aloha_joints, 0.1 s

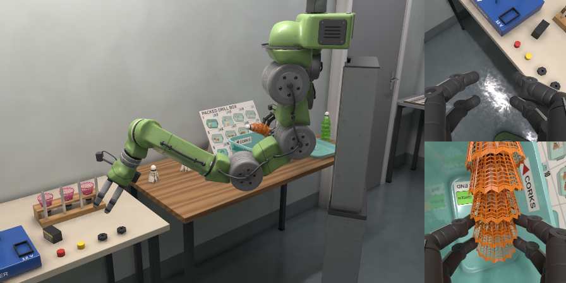R joints 78 33 25 37 72 -125 9, 303 -699 175, 44 19 -88, 72 -66 21, 45, tips 18 -31 146, 18 30 146, -18 32 146, -18 -32 146. L joints 24 -13 57 76 148 107 -128, 561 395 253, 50 17 -85, 33 -94 0, 42, tips 19 29 146, 18 -29 147, -18 -29 146, -18 29 147. Torso joints 818. Base. Camera -96 1257 791, 33 -89 -32, -94 -34 -1
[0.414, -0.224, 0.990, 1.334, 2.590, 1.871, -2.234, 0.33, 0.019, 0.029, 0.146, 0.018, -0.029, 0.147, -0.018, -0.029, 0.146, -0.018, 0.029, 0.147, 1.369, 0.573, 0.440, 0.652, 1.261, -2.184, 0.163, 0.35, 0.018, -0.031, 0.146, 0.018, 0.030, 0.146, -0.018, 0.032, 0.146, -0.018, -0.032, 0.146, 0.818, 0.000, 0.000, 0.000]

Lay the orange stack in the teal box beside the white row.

[0.414, -0.224, 0.990, 1.334, 2.590, 1.870, -2.234, 0.33, 0.019, 0.029, 0.146, 0.018, -0.029, 0.147, -0.018, -0.028, 0.146, -0.018, 0.029, 0.146, 1.363, 0.499, 0.390, 0.738, 1.150, -2.042, 0.046, 0.24, 0.018, -0.028, 0.146, 0.018, 0.026, 0.145, -0.018, 0.024, 0.145, -0.018, -0.024, 0.145, 0.818, 0.000, 0.000, 0.000]
